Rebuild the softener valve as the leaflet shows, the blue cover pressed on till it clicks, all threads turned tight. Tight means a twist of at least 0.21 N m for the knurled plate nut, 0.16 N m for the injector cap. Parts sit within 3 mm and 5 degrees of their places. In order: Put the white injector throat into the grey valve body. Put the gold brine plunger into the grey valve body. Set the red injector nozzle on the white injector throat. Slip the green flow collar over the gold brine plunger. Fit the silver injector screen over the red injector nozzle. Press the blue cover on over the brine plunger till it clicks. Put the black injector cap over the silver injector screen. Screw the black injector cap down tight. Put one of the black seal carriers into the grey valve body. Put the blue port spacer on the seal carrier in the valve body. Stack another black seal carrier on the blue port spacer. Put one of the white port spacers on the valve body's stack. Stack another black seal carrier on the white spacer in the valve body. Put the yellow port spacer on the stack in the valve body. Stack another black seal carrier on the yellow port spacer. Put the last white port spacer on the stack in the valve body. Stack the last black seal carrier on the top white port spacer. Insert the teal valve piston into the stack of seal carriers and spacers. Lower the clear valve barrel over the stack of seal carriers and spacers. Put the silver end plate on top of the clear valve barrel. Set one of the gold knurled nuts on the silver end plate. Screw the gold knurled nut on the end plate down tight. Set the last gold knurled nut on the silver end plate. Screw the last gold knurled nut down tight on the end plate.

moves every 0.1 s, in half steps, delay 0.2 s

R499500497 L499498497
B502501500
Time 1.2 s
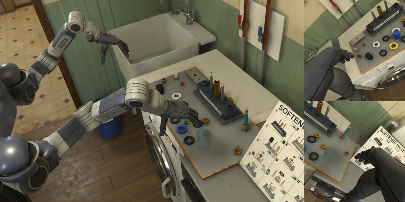C540 R496681428500600500593500537096t515488623i521606624m504606625r487607622l472604602e417673444 L434674540500600500407500463096t515512623i521394624m504394625r487393622l472396602e351671548

B509503500
B518506500
B528509499
B535512499
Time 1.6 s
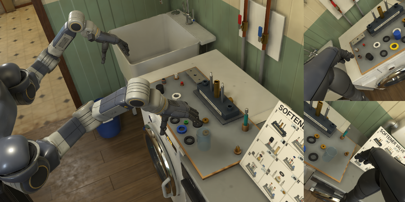C540 R497681429500600500593500537096t515488623i521606624m504606625r487607622l472604602e418673445 L435673541500600500407500463096t515512623i521394624m504394625r487393622l472396602e353671549

B542514499
B547516500
B551517499
B553518499
